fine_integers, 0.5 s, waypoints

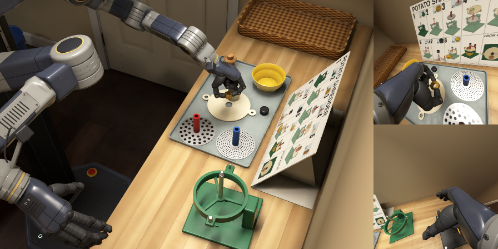R 525 -318 1220, 31 59 -74, 88 -47 0, 96, tips 15 -12 123, 21 106 124, 4 106 125, -13 107 122, -28 104 102. L 530 320 932, 12 -22 -97, -73 -68 7, 11, tips 17 -29 106, 18 -64 108, 6 -45 62, -10 -42 56, -22 -41 51. Base. Camera 917 -597 1997, -33 55 -77, 87 48 -3
52451,-31792,121975,-22528,-13509,-8641,9600,1495,-1204,12306,2109,10565,12424,397,10633,12532,-1253,10669,12162,-2814,10436,10222,52991,31993,93237,27321,-11678,2898,1084,1726,-2888,10640,1763,-6407,10793,636,-4537,6246,-1033,-4226,5622,-2176,-4131,5079,0,0,0

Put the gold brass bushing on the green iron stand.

52459,-31846,121933,-22526,-13507,-8641,9600,1492,-1200,12307,2113,10562,12425,393,10631,12533,-1256,10666,12164,-2815,10434,10224,59207,13780,99319,25992,-13979,2649,0,1732,-3404,10408,1891,-5663,10463,639,-4458,6297,-1055,-4247,5598,-2138,-4131,5072,4,-4,-2
